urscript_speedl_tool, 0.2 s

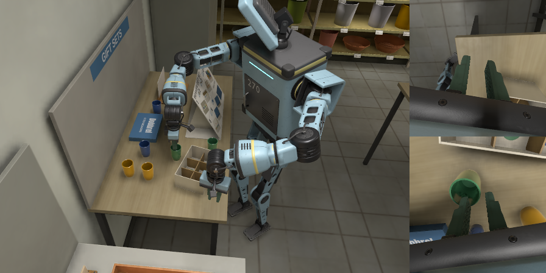R -126 1043 1089, 0 100 5, 0 5 -100, 24. L 57 1005 748, 0 100 0, -94 0 35, 24. Base. Camera 1162, 1 67 74, 100 -2 0

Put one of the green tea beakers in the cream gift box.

speedl(in_tool([0.004, 0.005, 0.104, 0.00, 0.00, 0.00]), a=5) # right
rq_move(200) # right
speedl(in_tool([0.000, 0.000, 0.000, 0.00, 0.00, 0.00]), a=5) # left
rq_move(200) # left
set_base([0.000, 0.000, 0.00])
